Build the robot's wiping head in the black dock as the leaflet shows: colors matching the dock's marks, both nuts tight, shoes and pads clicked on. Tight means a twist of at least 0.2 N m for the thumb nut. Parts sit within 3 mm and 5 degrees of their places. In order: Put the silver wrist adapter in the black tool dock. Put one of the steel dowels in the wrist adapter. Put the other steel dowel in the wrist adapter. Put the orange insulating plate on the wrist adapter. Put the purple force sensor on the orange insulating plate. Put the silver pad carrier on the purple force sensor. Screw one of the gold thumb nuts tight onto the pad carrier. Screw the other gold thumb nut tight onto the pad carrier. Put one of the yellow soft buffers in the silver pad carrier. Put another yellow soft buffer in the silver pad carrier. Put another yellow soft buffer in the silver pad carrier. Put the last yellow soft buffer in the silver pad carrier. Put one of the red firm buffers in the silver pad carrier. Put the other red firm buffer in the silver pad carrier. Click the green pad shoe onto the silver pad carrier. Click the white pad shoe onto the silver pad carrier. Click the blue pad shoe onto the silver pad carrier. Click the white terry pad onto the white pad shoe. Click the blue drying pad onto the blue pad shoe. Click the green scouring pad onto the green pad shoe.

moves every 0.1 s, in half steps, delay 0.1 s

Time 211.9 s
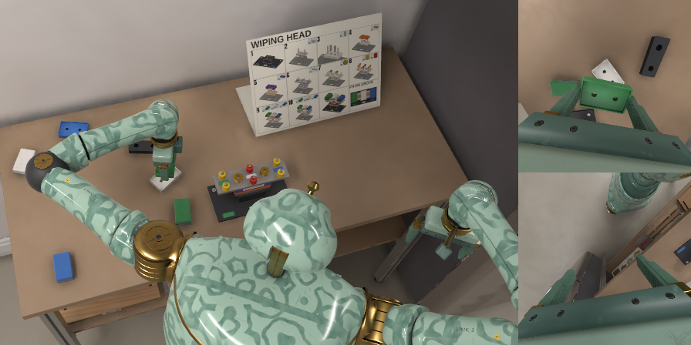C559 R628802387500600500405500530110e642735316 L478850458500600500493500600079e414794420

L608466469498470501500
L608468469500472500500
L606472468499474498500
L598478469499478498500
L576492475499484498500
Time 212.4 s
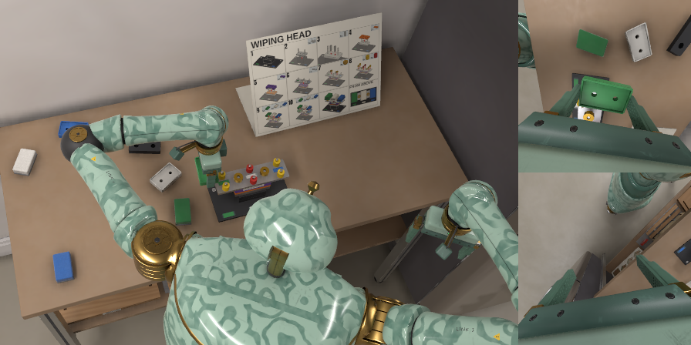C559 R628802387500600500405500530110e642735316 L502843451500600500472500596079e432790438

L550506484499490498500
L525508492499494498500
hold
hold
hold
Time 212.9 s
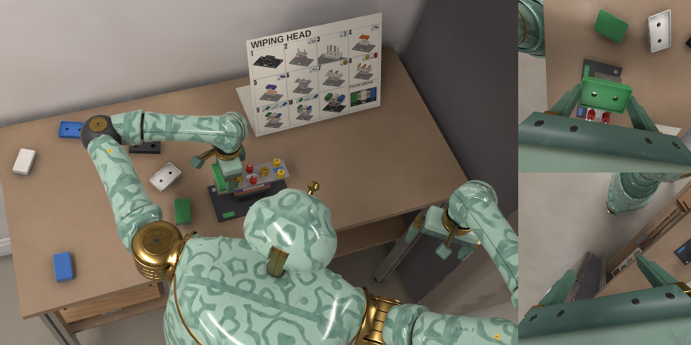C559 R628802387500600500405500530110e642735316 L509844449500600500467500594079e437790441

hold
L500500500
L500502504
L500504506500502500500
L500508504
L501510502
L500512500
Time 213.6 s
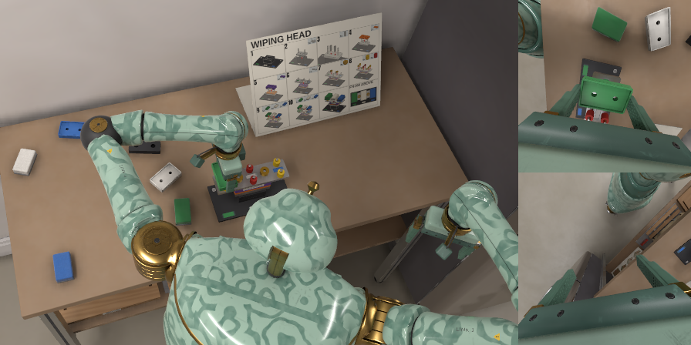C559 R628802387500600500405500530110e642735316 L509846450500600500468500595079e438791441

L500510500
L499510498
L500512500
L500512500
L500510500
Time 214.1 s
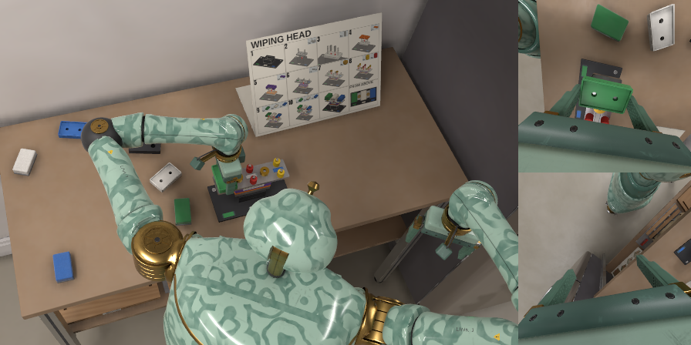C559 R628802387500600500405500530110e642735316 L509849450500600500468500595079e438793441

L500514500
L500520500500500500500
L500524500
L501500502
hold
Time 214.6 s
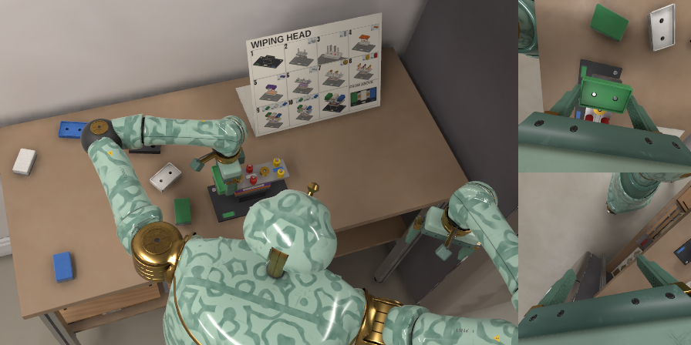C559 R628802386500600501405500530110e643735316 L509849450500600501468499595079e438793441

hold
L500500500
hold
hold
hold
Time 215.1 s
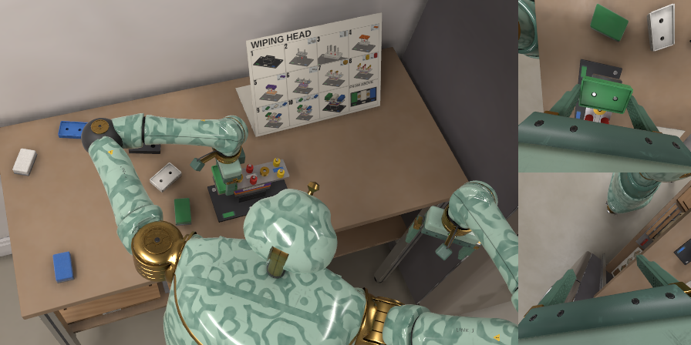C559 R628802387500600500405500530110e642735316 L509849450500600500468499595079e438793441

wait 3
L500500500500500500510
L500500500500500500508
L500498500
L499478498
L497456499
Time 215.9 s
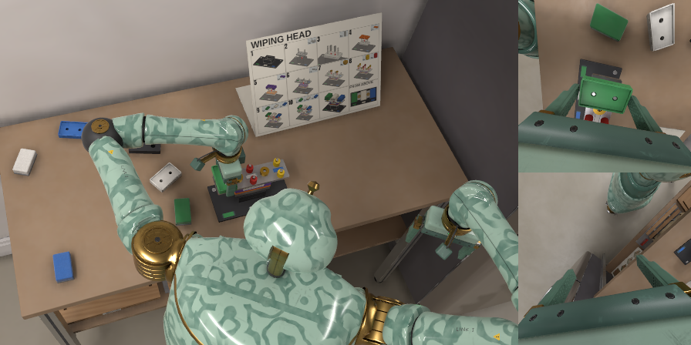C559 R628802387500600500405500530110e642735316 L509849450500600500468500595087e438792441

L477460507500512500500
L448482517500526500500
L432506523500538500500
L427522523500544500514
L432530523500548500500
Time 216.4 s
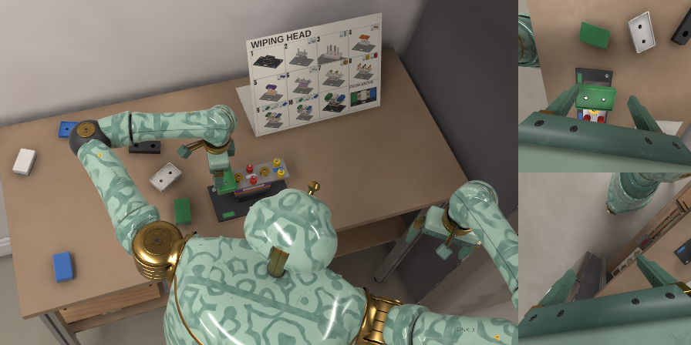C559 R628802387500600500405500530110e642735316 L499844454500600500488500599090e427792434

L435534522500548500500
L437534521503548501500
L435536520503550501500
L437538519500550500500
L437540521500548500500
